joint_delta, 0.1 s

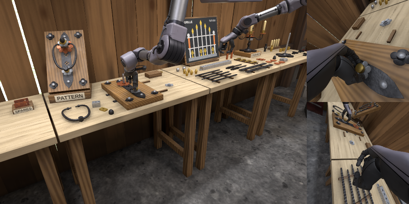R joints -56 63 138 40 -32 -12, 230 -299 1032, 0 0 -100, 62 78 0, 7, tips 15 31 109, 22 61 110, 5 44 74, -11 40 66, -27 37 60. L joints -19 22 102 41 -50 -34, 351 331 888, 0 -1 -100, -87 50 0, 36, tips 15 -21 125, 23 -72 126, 5 -73 125, -11 -41 64, -27 -38 58. Torso joints 663. Base. Camera -668 814 1323, 78 -46 -43, -52 -85 -3

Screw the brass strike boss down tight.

R499501500499501502499t500501500i500500500m500500499r500500499l500501499 L471396507188571850499t500500500i500501500m500501500r500501502l500500500
